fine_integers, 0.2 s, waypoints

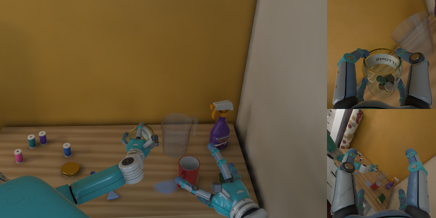R 378 -119 470, 33 94 -7, 93 -34 -14, 126, tips 0 -73 123, 72 0 123, 0 72 123, -72 0 123. L 645 335 155, 82 55 -15, 56 -83 4, 93, tips 0 49 123, 44 0 123, 0 -57 124, -61 0 124. Camera -239 -492 1178, 62 51 -60, 66 -75 3
37769,-11888,47039,-15616,-9440,-13168,12610,0,-7254,12322,7237,0,12328,0,7237,12328,-7238,0,12328,64524,33493,15495,-20427,-6631,-17706,9271,0,4878,12343,4394,0,12301,0,-5733,12410,-6132,0,12373

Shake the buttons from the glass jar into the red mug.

37702,-11883,47047,-15604,-9448,-13176,12610,0,-7253,12323,7235,0,12329,0,7235,12329,-7235,0,12329,65325,30046,15345,-20432,-4519,-16977,7834,0,3647,12257,1696,-200,11604,0,-2804,12289,-2932,-200,12274
